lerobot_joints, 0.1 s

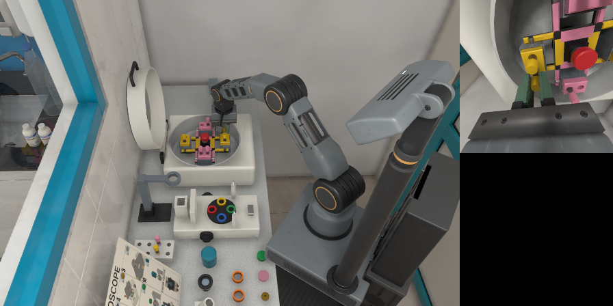R joints 17 46 81 0 54 -142, 577 -158 155, 0 0 -100, 81 58 0, 14. Torso joints 557. Base. Camera -54 728 1228, 38 -55 -75, -83 -56 0
{"j1.pos": 16.9, "j2.pos": 45.6, "j3.pos": 80.8, "j4.pos": -0.3, "j5.pos": 53.6, "j6.pos": -142.3, "grip.pos": 15, "t1.pos": 556.8, "forward.pos": 0.0, "left.pos": 0.0, "turn_left.pos": 0.0}

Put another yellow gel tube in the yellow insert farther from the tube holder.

{"j1.pos": 16.9, "j2.pos": 46.5, "j3.pos": 80.9, "j4.pos": -0.4, "j5.pos": 52.6, "j6.pos": -142.3, "grip.pos": 11, "t1.pos": 556.8, "forward.pos": -0.1, "left.pos": 0.0, "turn_left.pos": 0.0}
